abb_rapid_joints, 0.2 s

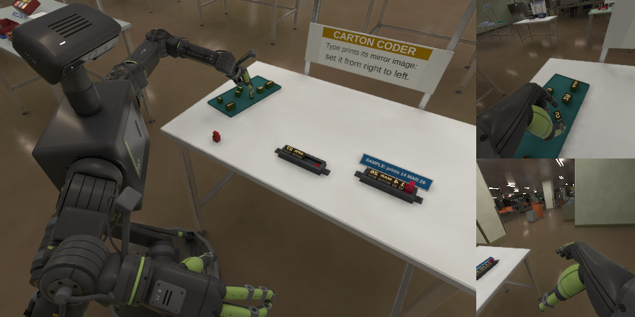R joints -31 61 88 138 79 -86 75, 319 -425 265, 63 37 -68, 65 -73 20, 96, tips 15 -12 123, 21 106 124, 4 106 125, -13 107 122, -28 104 102. L joints 99 75 -103 115 45 -89 137, 488 451 64, 47 -3 -88, -6 -100 0, 19, tips 15 -23 124, 16 -71 125, 6 -43 74, -10 -40 66, -22 -39 60. Torso joints 336. Base. Camera 309 -611 705, 7 71 -70, 99 -13 -3
T_ROB_R: MoveAbsJ [-31.4,61.0,88.5,138.1,79.0,-86.0,75.0], vmax, fine, tool0;
T_ROB_R: g_MoveTo 96.0;
T_ROB_R: Set_thumb [14.9,-12.0,123.1];
T_ROB_R: Set_index [21.1,105.6,124.2];
T_ROB_R: Set_middle [3.9,106.3,125.3];
T_ROB_R: Set_ring [-12.5,106.7,121.6];
T_ROB_R: Set_little [-28.2,104.3,102.2];
T_ROB_L: MoveAbsJ [99.1,75.4,-103.1,114.6,45.3,-89.0,137.4], vmax, fine, tool0;
T_ROB_L: g_MoveTo 19.3;
T_ROB_L: Set_thumb [15.2,-22.7,124.3];
T_ROB_L: Set_index [15.6,-71.0,125.4];
T_ROB_L: Set_middle [5.8,-43.0,74.0];
T_ROB_L: Set_ring [-9.9,-40.2,66.1];
T_ROB_L: Set_little [-21.5,-39.0,59.8];
Set_torso [335.9];
Set_base [0.0,0.0,0.0];

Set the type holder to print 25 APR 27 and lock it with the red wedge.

T_ROB_L: MoveAbsJ [98.8,75.1,-103.2,114.5,45.2,-89.0,137.7], vmax, fine, tool0;
T_ROB_L: g_MoveTo 19.6;
T_ROB_L: Set_thumb [15.2,-22.9,124.3];
T_ROB_L: Set_index [15.6,-71.1,125.3];
T_ROB_L: Set_middle [5.7,-43.1,74.3];
T_ROB_L: Set_ring [-10.0,-39.8,66.1];
T_ROB_L: Set_little [-21.4,-39.5,59.1];
Set_base [-0.1,0.1,0.0];
